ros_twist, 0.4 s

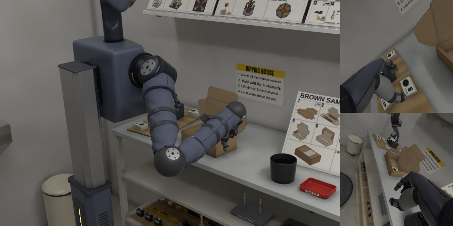R 291 -320 162, 9 11 -99, 57 81 14, 12, tips 16 28 125, 15 66 125, 7 44 74, -10 40 66, -21 39 60. L 473 224 104, 0 0 -100, -99 -16 0, 69, tips 15 -4 125, 24 -89 126, 7 -88 125, -10 -40 66, -21 -39 60. Base. Camera -806 -1396 878, 58 73 -36, 77 -63 -4

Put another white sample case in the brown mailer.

right_twist: {linear: {x: 0.000, y: 0.000, z: 0.000}, angular: {x: 0.00, y: 0.00, z: 0.00}}
right_gripper: {position: 0.013}
right_thumb: {thumb_x: 0.000, thumb_y: 0.000, thumb_z: 0.000}
right_index: {index_x: 0.000, index_y: 0.000, index_z: 0.000}
right_middle: {middle_x: 0.000, middle_y: 0.000, middle_z: 0.000}
right_ring: {ring_x: 0.000, ring_y: 0.000, ring_z: 0.000}
right_little: {little_x: 0.000, little_y: 0.000, little_z: 0.000}
left_twist: {linear: {x: -0.002, y: 0.007, z: -0.057}, angular: {x: 0.00, y: 0.00, z: 0.00}}
left_gripper: {position: 0.073}
left_thumb: {thumb_x: 0.000, thumb_y: 0.003, thumb_z: 0.000}
left_index: {index_x: 0.000, index_y: -0.006, index_z: 0.000}
left_middle: {middle_x: 0.000, middle_y: -0.007, middle_z: 0.000}
left_ring: {ring_x: 0.000, ring_y: 0.000, ring_z: 0.000}
left_little: {little_x: 0.000, little_y: 0.000, little_z: 0.000}
cmd_vel: {linear: {x: 0.000, y: 0.000}, angular: {z: 0.000}}
